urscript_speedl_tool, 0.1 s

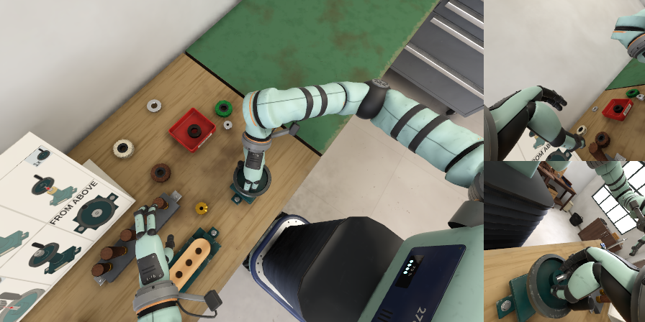R 65 607 139, 0 100 -1, -21 0 -98, 22, tips 13 21 104, 19 57 105, 4 55 105. L -123 488 16, -8 82 57, 41 55 -73, 60, tips 12 -3 104, 18 -75 105, 3 -75 105. Base. Camera 710, 6 96 29, 100 -6 0

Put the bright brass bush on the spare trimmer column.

speedl(in_tool([0.000, 0.000, 0.000, 0.00, 0.00, 0.00]), a=5) # right
rq_move(195) # right
set_thumb([-0.018, -0.146, 0.040]) # right
set_index([0.013, 0.105, 0.025]) # right
set_middle([0.000, 0.060, 0.019]) # right
speedl(in_tool([0.000, 0.000, 0.000, 0.00, 0.00, 0.00]), a=5) # left
rq_move(63) # left
set_thumb([0.000, 0.000, 0.000]) # left
set_index([0.000, 0.000, 0.000]) # left
set_middle([0.000, 0.000, 0.000]) # left
set_base([0.000, 0.000, 0.00])
